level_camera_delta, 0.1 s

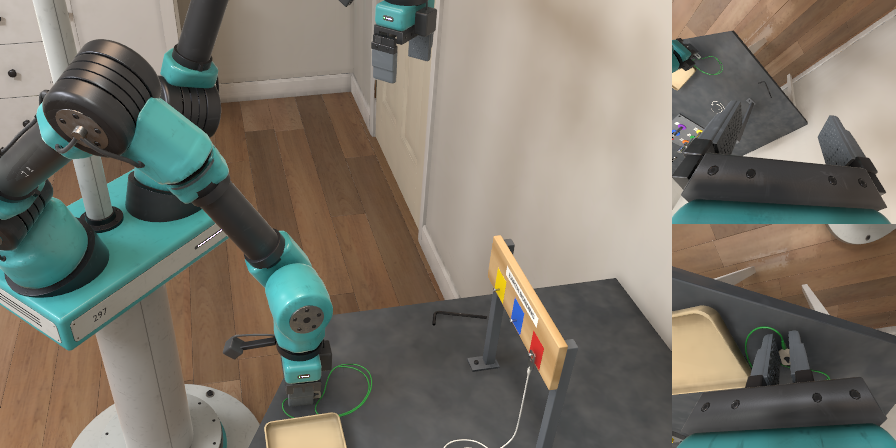R -63 901 785, -3 100 -1, -17 1 99, 15. L 104 490 1113, 0 100 0, 59 0 81, 94. Camera 914, 0 59 81, 100 1 0

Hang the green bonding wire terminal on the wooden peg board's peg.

R500495500500500499494
